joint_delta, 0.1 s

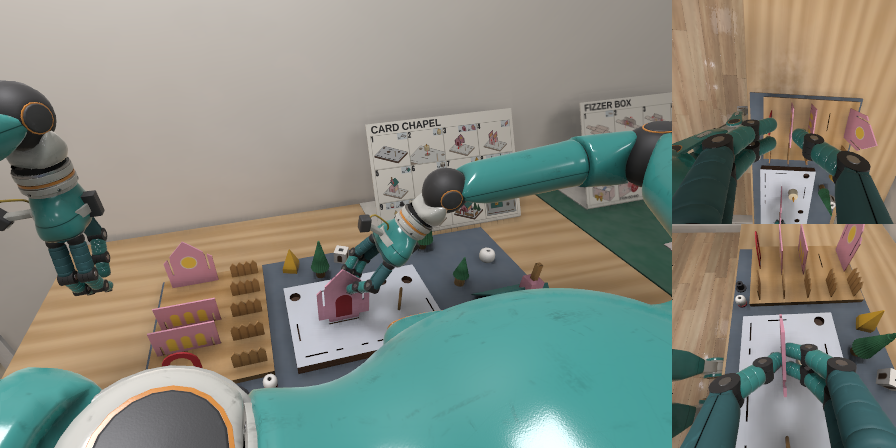R joints 87 55 -81 116 89 -40 78, 405 24 947, 7 64 -77, 100 -3 6, 0, tips 0 -9 145, 12 7 145, -12 6 146. L joints 104 98 -87 108 -72 90 31, 396 404 1067, 0 0 -100, 100 0 0, 16, tips 0 17 146, 12 -16 147, -12 -16 147. Torso joints 478. Base. Camera -69 156 1429, 80 -18 -58, -24 -97 -3

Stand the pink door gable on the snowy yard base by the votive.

R491501502495511506477500t500513494i500490495m500489495 L500500500500500500500501t500500500i500500500m500500500
